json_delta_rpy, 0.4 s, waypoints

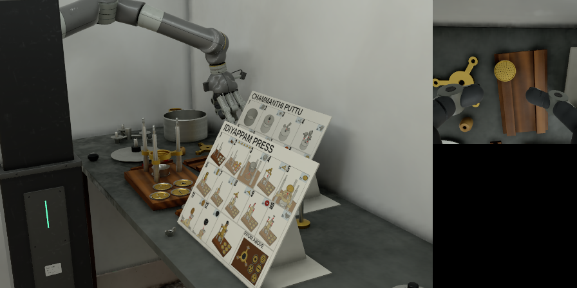R 53 -691 918, -1 -17 -99, -100 4 0, 52, tips 0 -39 161, 30 125 157, 0 37 163, -30 120 161. Base. Camera -1766 257 1437, 86 -43 -29, -45 -89 -3

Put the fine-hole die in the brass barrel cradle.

{"arm": {"position": {"x": -2.6, "y": -0.4, "z": -116.5}, "rotation": {"roll": -0.7, "pitch": -0.1, "yaw": 0.4}, "thumb": {"thumb_x": 0.0, "thumb_y": -0.3, "thumb_z": 0.7}, "index": {"index_x": 0.0, "index_y": -0.1, "index_z": 0.1}, "middle": {"middle_x": 0.0, "middle_y": 0.3, "middle_z": 0.1}, "ring": {"ring_x": 0.0, "ring_y": 4.7, "ring_z": -4.6}}, "base": {"forward": -0.2, "left": 0.0, "turn_left": 0.0}}
